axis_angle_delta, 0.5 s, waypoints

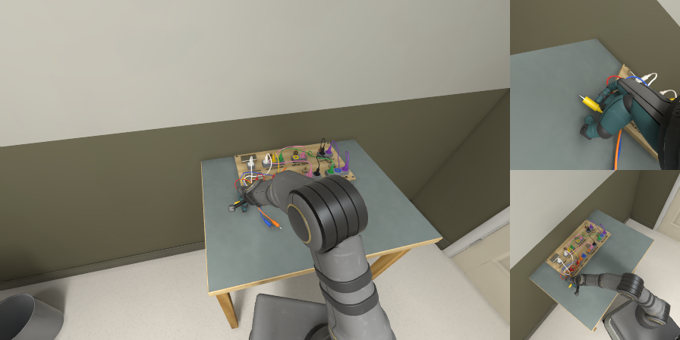R 470 289 -1, -5 11 -99, 91 42 0, 17, tips 14 19 91, 14 60 91, 6 36 60. Base. Camera 20 171 653, 69 10 -71, 15 -99 0

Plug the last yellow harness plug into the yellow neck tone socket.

position: 0.3 -0.2 1.4; rotation: 0.41 0.58 0.70 2.9; gripper: 1.6; thumb: -0.1 0.0 -0.1; index: 0.0 -0.1 0.0; middle: 0.0 0.0 0.2
base: 0.0 0.0 0.0
